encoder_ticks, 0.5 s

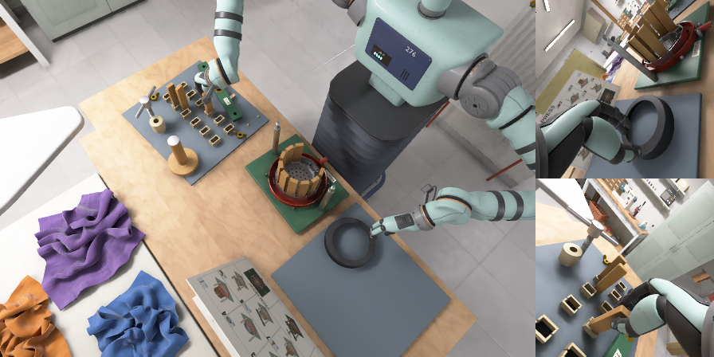R joints 111 59 -125 96 112 -93 168, 513 -341 111, 0 0 -100, 10 -99 0, 10, tips 13 27 105, 20 49 106, 5 51 105. L joints -2 82 -5 130 72 -51 27, 401 325 92, 18 5 -98, -84 53 -12, 26, tips 12 -20 105, 20 -59 105, 5 -58 105. Torso joints 276. Base. Camera 800 266 952, -28 -28 -92, -77 64 4
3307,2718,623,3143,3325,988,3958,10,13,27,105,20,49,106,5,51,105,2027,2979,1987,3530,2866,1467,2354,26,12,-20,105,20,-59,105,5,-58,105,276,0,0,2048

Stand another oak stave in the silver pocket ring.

3306,2718,623,3142,3325,988,3957,0,14,41,101,19,41,104,6,47,104,2028,2979,1986,3530,2866,1466,2354,27,13,-20,105,20,-59,105,5,-58,105,276,0,0,2048
